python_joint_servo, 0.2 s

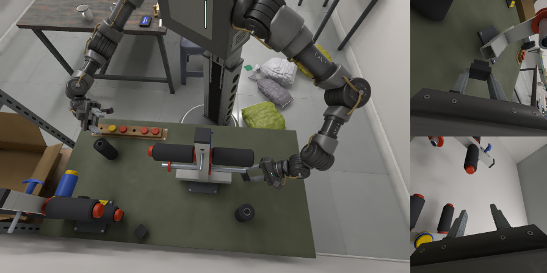R joints 48 15 -47 54 -41 59 74, 622 -8 293, 4 92 39, -73 -24 64, 52. L joints -30 64 6 87 -43 28 -111, 346 499 53, 49 -63 -61, -27 -77 58, 41. Torso joints 836. Base. Camera 651 505 884, -35 -29 -89, -64 77 0
right.servo_j([0.843, 0.261, -0.820, 0.941, -0.708, 1.026, 1.290])
right.gripper.move(0.052)
left.servo_j([-0.523, 1.110, 0.098, 1.523, -0.750, 0.485, -1.933])
left.gripper.move(0.041)
torso.move(0.836)
base.move(0.000, 0.000, 0.000)

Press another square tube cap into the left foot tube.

left.servo_j([-0.442, 1.126, -0.020, 1.469, -0.690, 0.559, -2.194])
left.gripper.move(0.031)
